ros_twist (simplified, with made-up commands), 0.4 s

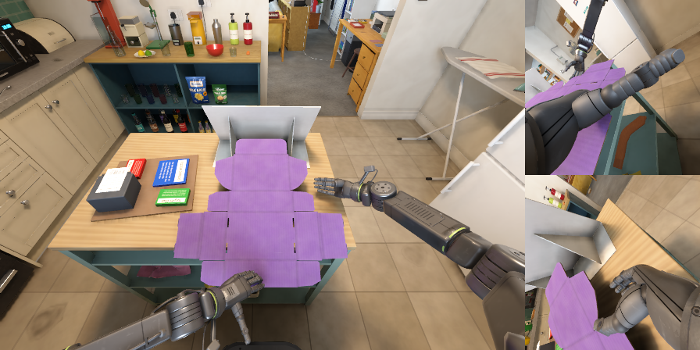R 607 -195 948, 17 99 -3, 74 -15 -66, 56, tips 13 5 104, 18 74 105, 4 74 105, -10 74 102, -23 75 91. L 282 43 825, 15 -21 -97, -56 79 -26, 72, tips 103 -5 28, 18 -89 104, 3 -90 105, -11 -91 102, -25 -88 86. Base. Head 0 47. Camera 132 0 1493, 68 0 -73, 0 -100 0

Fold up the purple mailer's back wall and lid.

right_twist: {linear: {x: -0.002, y: 0.102, z: -0.030}, angular: {x: 0.00, y: 0.00, z: 0.00}}
right_gripper: {position: 0.056}
right_thumb: {thumb_x: 0.000, thumb_y: 0.000, thumb_z: 0.000}
right_index: {index_x: 0.000, index_y: 0.000, index_z: 0.000}
right_middle: {middle_x: 0.000, middle_y: 0.000, middle_z: 0.000}
right_ring: {ring_x: 0.000, ring_y: 0.000, ring_z: 0.000}
right_little: {little_x: 0.000, little_y: 0.000, little_z: 0.000}
left_twist: {linear: {x: 0.000, y: 0.000, z: 0.000}, angular: {x: 0.00, y: 0.00, z: 0.00}}
left_gripper: {position: 0.072}
left_thumb: {thumb_x: 0.000, thumb_y: 0.000, thumb_z: 0.000}
left_index: {index_x: 0.000, index_y: 0.000, index_z: 0.000}
left_middle: {middle_x: 0.000, middle_y: 0.000, middle_z: 0.000}
left_ring: {ring_x: 0.000, ring_y: 0.000, ring_z: 0.000}
left_little: {little_x: 0.000, little_y: 0.000, little_z: 0.000}
cmd_vel: {linear: {x: 0.000, y: 0.000}, angular: {z: 0.000}}
head: {pan: 0.00, tilt: 0.00}
